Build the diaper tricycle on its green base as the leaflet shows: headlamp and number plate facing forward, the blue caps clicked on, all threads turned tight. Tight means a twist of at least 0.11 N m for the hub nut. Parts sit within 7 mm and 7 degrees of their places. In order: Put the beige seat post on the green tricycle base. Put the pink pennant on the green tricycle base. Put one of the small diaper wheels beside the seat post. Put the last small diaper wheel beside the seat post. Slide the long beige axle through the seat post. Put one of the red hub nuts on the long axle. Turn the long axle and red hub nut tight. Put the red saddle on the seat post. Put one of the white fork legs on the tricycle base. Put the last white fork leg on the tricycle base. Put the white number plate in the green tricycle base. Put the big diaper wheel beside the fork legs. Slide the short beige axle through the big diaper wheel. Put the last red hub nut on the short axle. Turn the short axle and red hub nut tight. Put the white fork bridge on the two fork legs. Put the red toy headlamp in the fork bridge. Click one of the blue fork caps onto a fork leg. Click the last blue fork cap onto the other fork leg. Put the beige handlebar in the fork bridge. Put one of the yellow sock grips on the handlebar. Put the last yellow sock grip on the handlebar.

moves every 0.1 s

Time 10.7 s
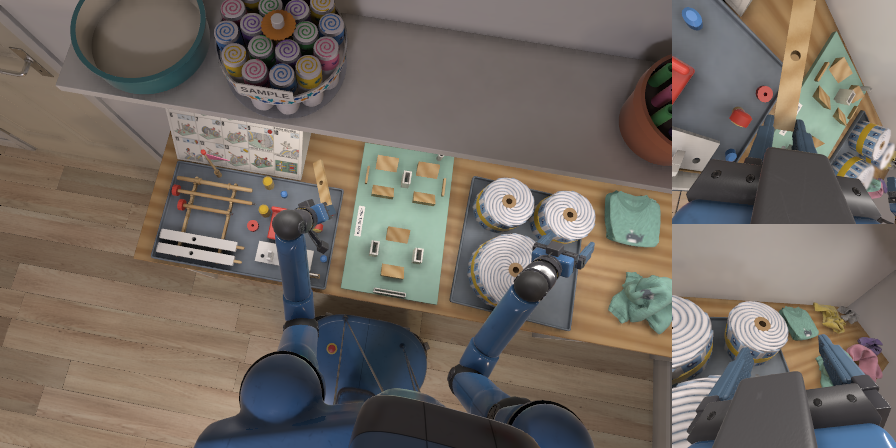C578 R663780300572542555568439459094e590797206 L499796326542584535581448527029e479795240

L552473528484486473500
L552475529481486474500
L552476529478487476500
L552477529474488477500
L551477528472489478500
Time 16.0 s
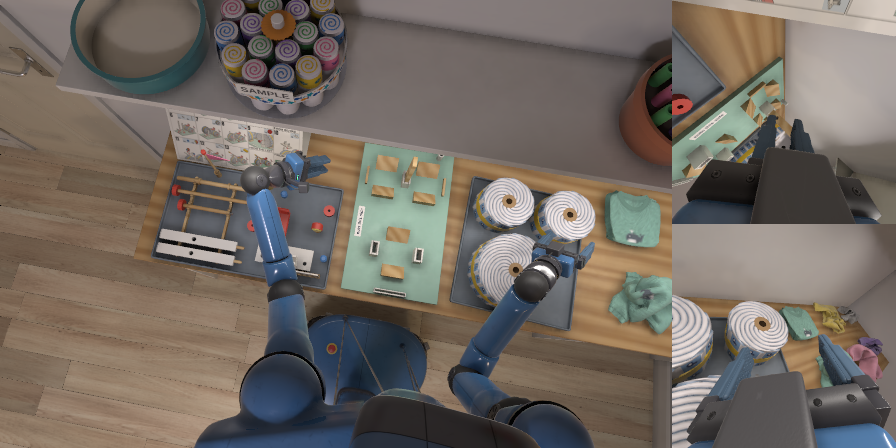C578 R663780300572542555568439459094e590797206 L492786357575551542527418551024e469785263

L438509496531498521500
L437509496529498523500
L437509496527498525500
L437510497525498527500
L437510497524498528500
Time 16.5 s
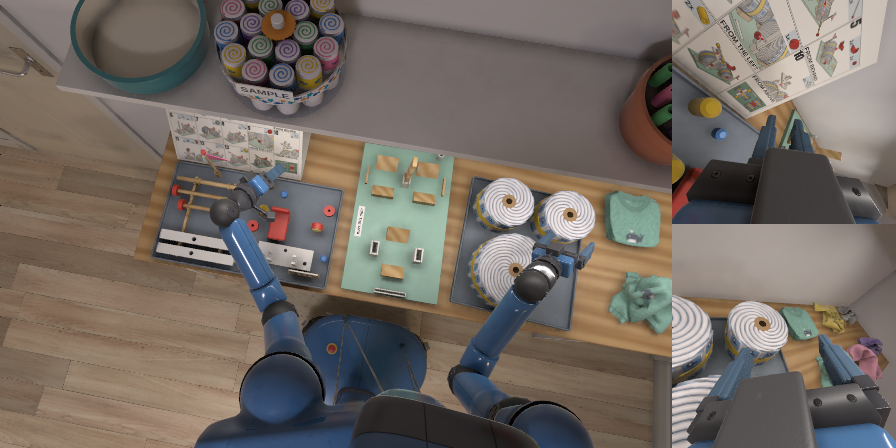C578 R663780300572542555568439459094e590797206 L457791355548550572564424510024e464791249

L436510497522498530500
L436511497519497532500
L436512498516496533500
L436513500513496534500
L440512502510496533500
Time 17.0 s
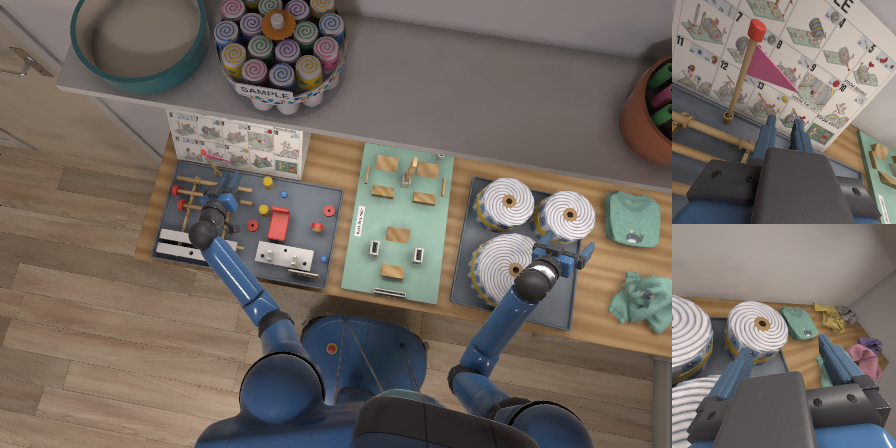C578 R663780300572542555568439459094e590797206 L422798354515544588597475497024e462793241

L449512505507496529500
L461511507504497523500
L476508509502498514500
L488505507501499507500
L496502504
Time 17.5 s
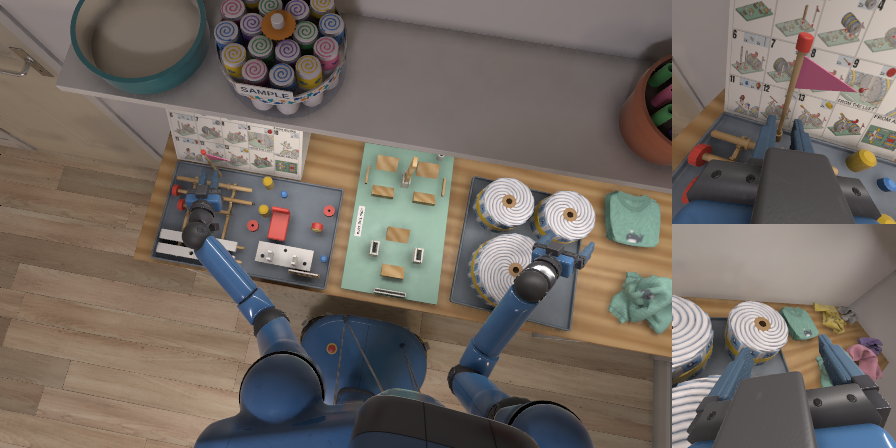C578 R663780300572542555568439459094e590797206 L407802357499541591600505499024e459792243

L500500501500499501500
hold
hold
hold
L500503508
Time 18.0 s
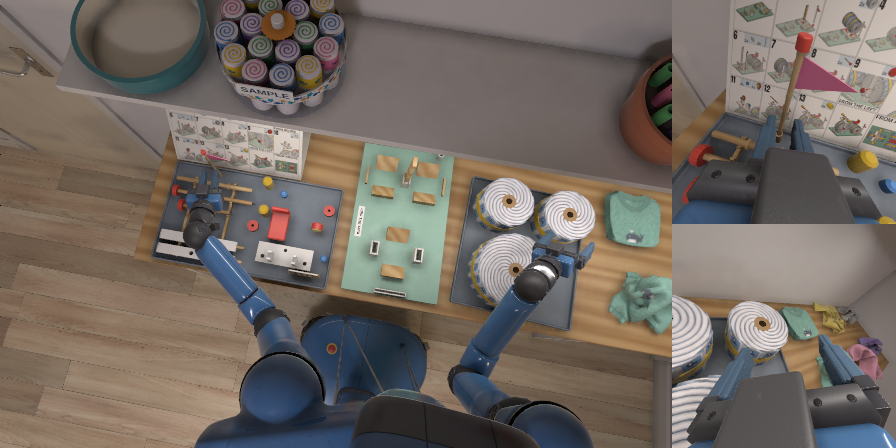C578 R663780300572542555568439459094e590797206 L407802357498541591600505500024e459792243

L500506516
L501507521500501500500
L501508520
L500506514
L500503507500500500476
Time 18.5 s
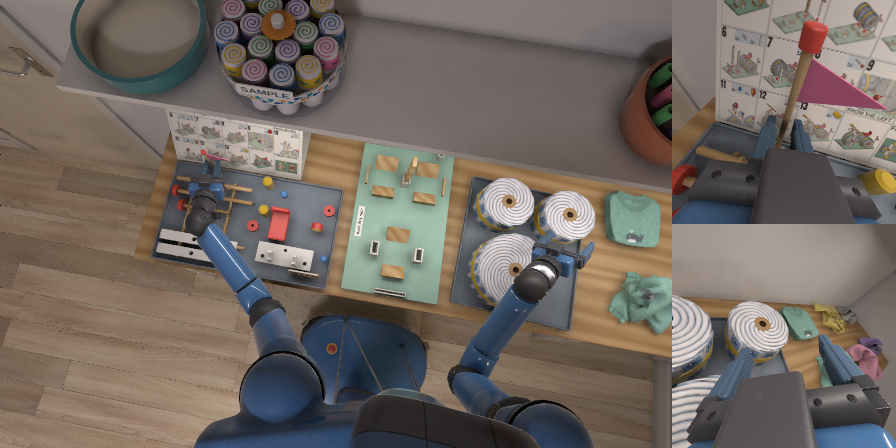C578 R663780300572542555568439459094e590797206 L407806367499541591600505499024e456789249

hold
hold
hold
L500500500
hold
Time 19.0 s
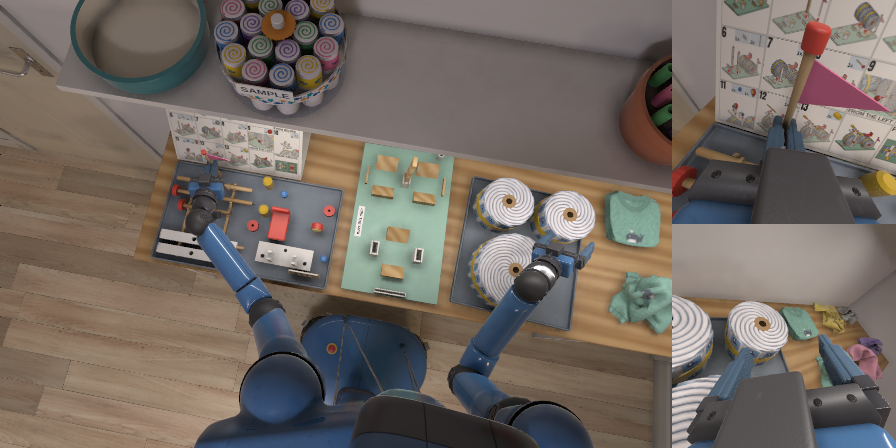C578 R663780300572542555568439459094e590797206 L407806367498541591600505499007e456789250

hold
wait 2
L501496500
L501492500
L501484500
L502480499
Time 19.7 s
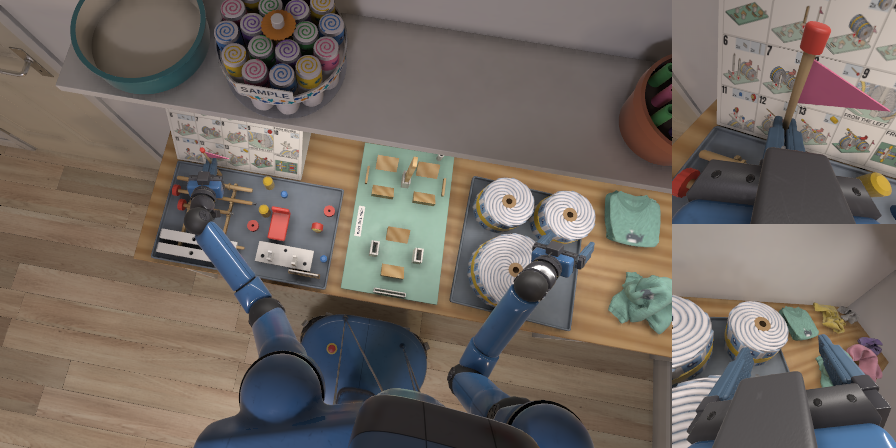C578 R663780300572542555568439459094e590797206 L407802367498541591600505499007e456788250

L503477499
L506476498
L519477495499500499500
L534478493498500499500
L548479493497501499500
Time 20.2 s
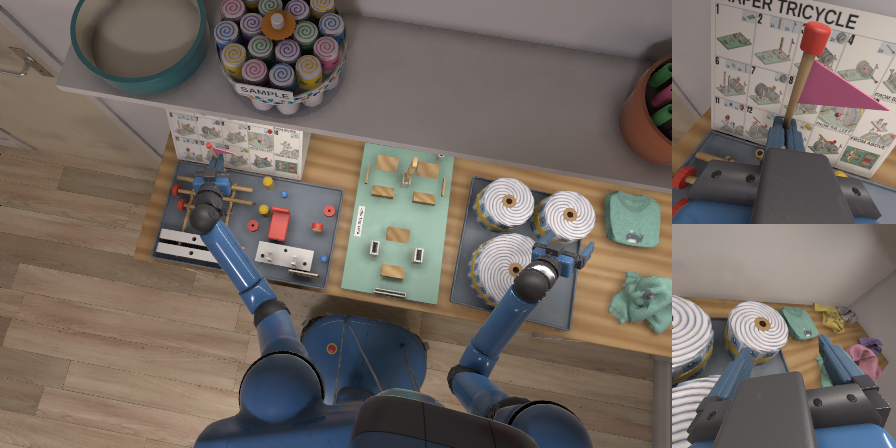C578 R662780300572542555568439459094e590797206 L418789365499543590600504499007e459790249

L557479495497502499500
L561482498497501499500
L562485501497501499500
L562487504497501499500
L562489506
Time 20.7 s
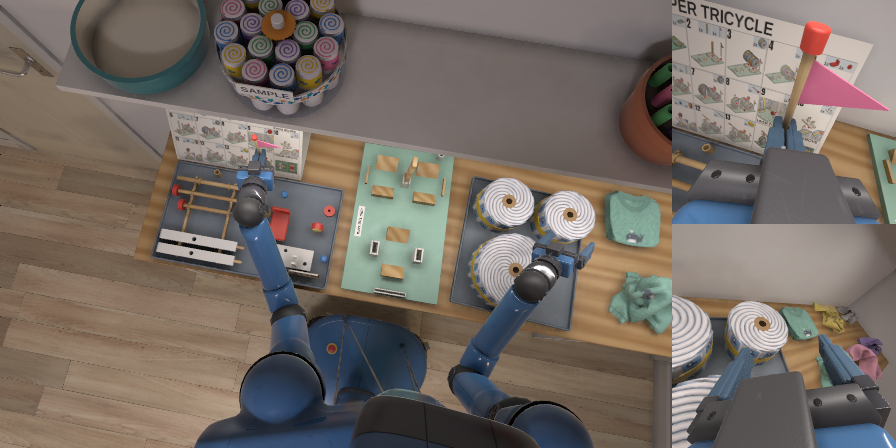C578 R663780300572542555568439459094e590797206 L452781365501548588600503498007e470792247

L562490507498501500500
L562491508498501500500
L562492509498500500500
L563494509
L563495510499500500500
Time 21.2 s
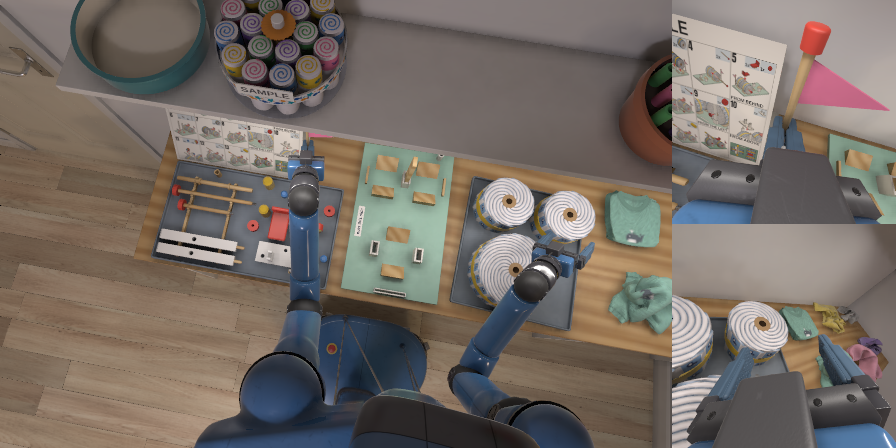C578 R663780300572542555568439459094e590797206 L486777370501551586600503498007e481791252

L562496510499499500500
L562497510
L562498510500499501500
L562500510501499501500
L561501511502499500500
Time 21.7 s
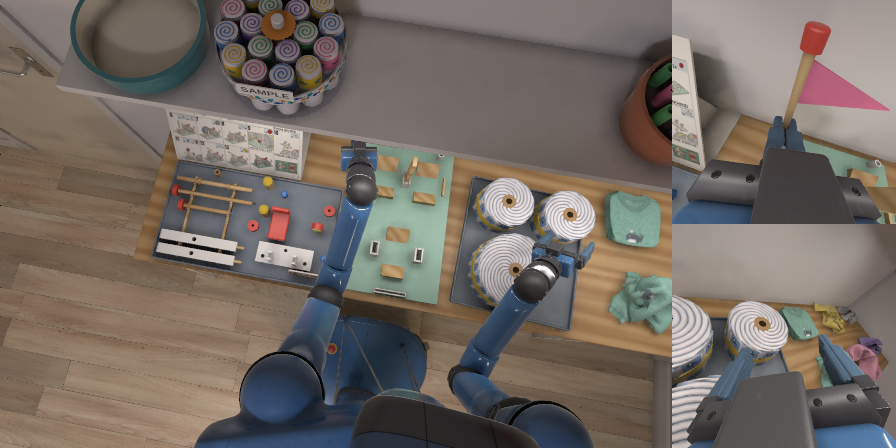C578 R663780300572542555568439459094e590797206 L521776376498551586600504500007e495786260

L556502512503500499500
L547503512504500498500
L534503510504500498500
L522503508503501498500
L510501504
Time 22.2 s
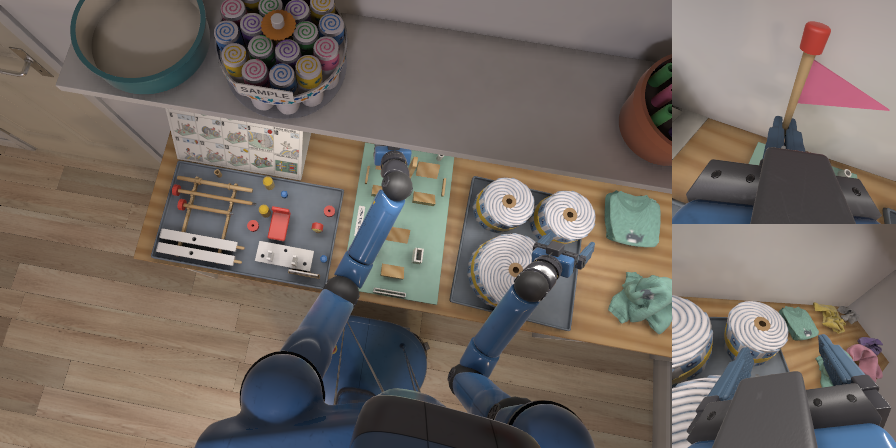C578 R663780300572542555568439459094e590797206 L541778381499546589600501500007e505781264

L502500501
hold
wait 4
L499499499
hold
hold
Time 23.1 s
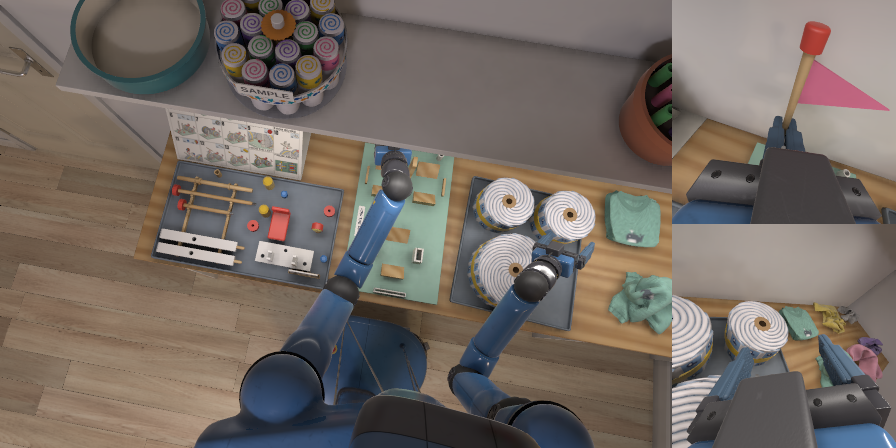C578 R663780300572542555568439459094e590797206 L540777381499546589600501500007e505781264

hold
L500500500 B500497500
B500488500
B501475500
B501463500
B502454500
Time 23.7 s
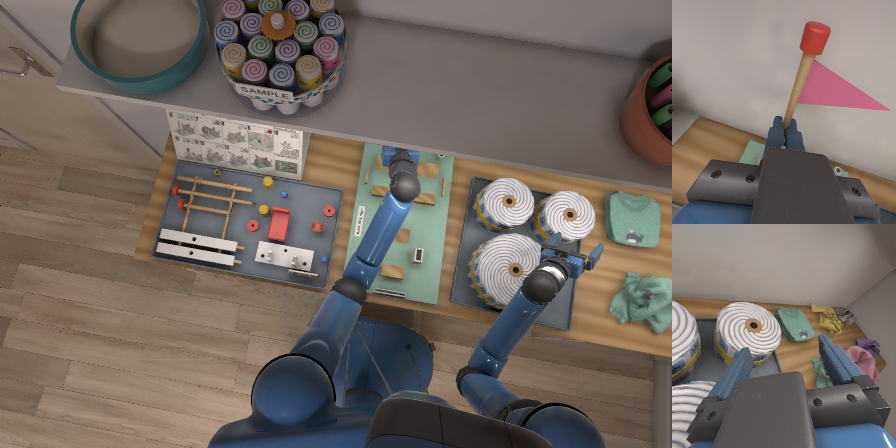C578 R670779298572542555567438459094e600797205 L548778380500546589600500500007e515781263

B502449499
B502448499
B502451500
B502458501
B502468500
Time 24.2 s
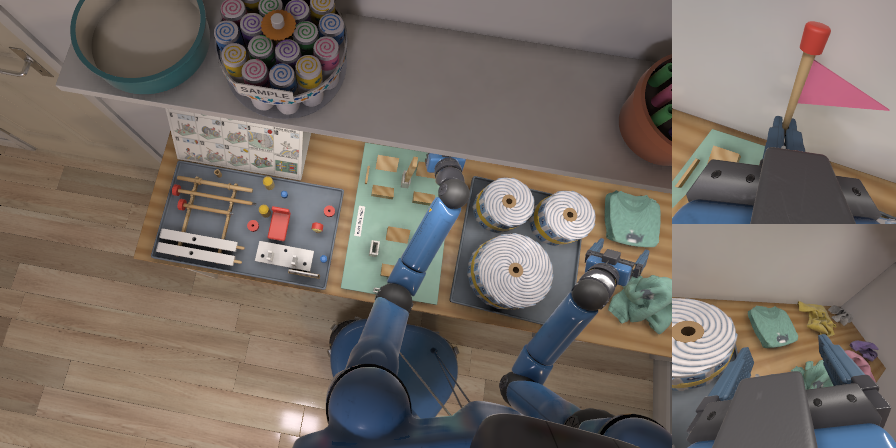C578 R700780294572543555568439459094e626797201 L578777376499546589600501500007e542781259

B501480500
B500492500
hold
hold
hold
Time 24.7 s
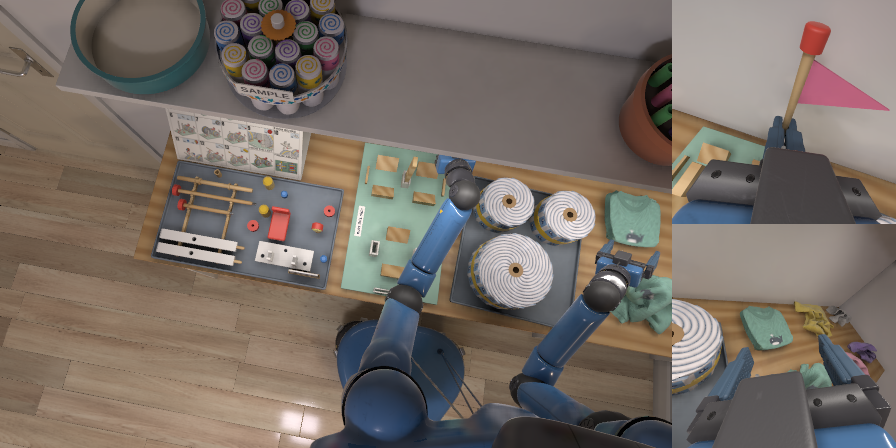C578 R704780294572542555568439459094e632797200 L582778375499546589600501500007e547781258

hold
hold
B500500500
R500505500e500505500 L500505500e500505500
R498512500e500513500 L498513500e500513500
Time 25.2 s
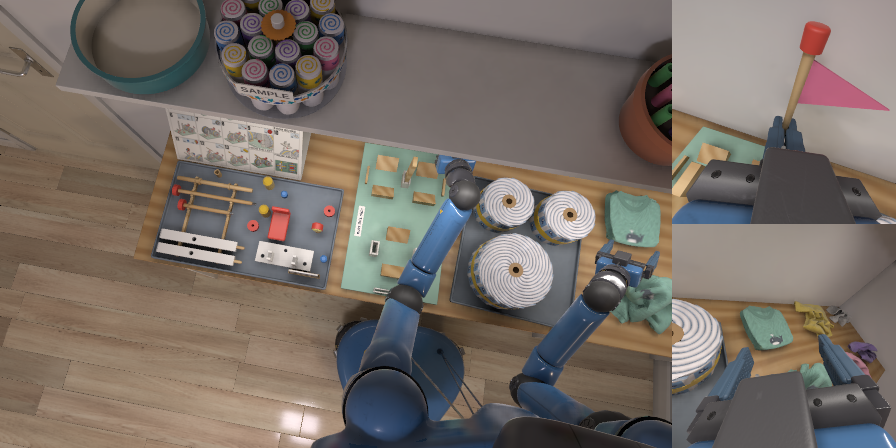C578 R704781294572542555568439459094e631798200 L582778375499546589600501500007e547782258

R498517500e500519500 L497519500e500519500
R500518500e500520501 L500518500e500520500
R501515500e500516501 L501514500e500515501
hold
hold
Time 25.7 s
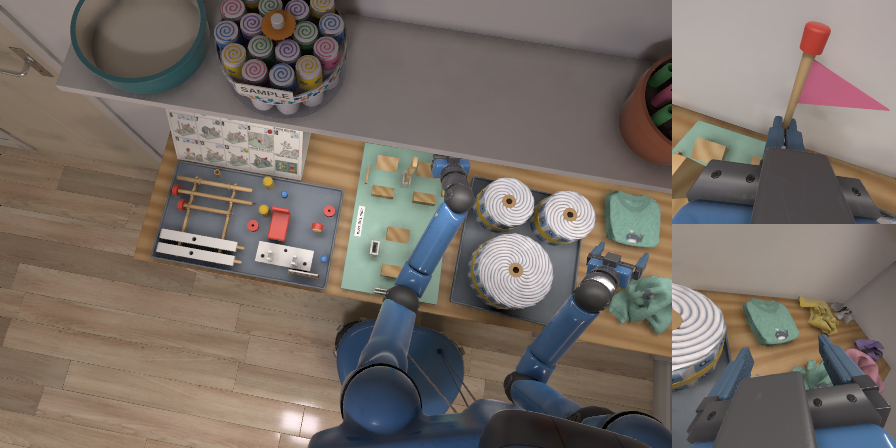C578 R704789294572542555568439459094e631806200 L582787376499546589600501500007e547790258

hold
hold
hold
L504501502
L509503505501500500500
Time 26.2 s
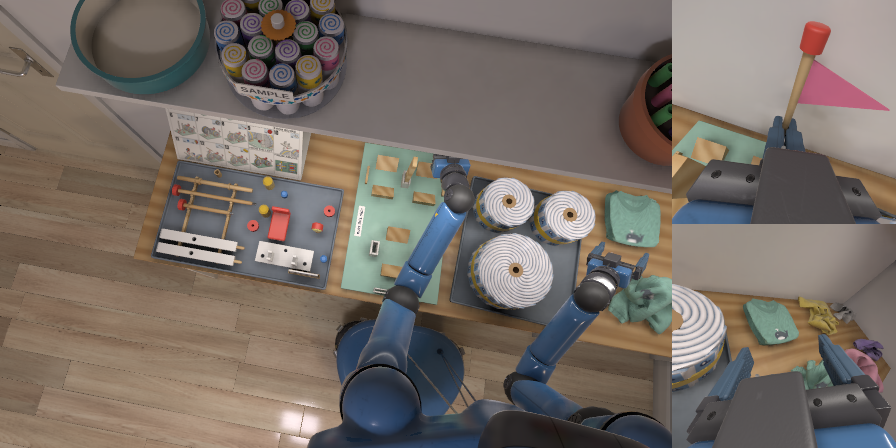C578 R704789294572542555568439459094e631806200 L582787376499546589600501500007e547790258

L513507508502500500500
L515512509503500499500
L512514508
L507512505
L503506502
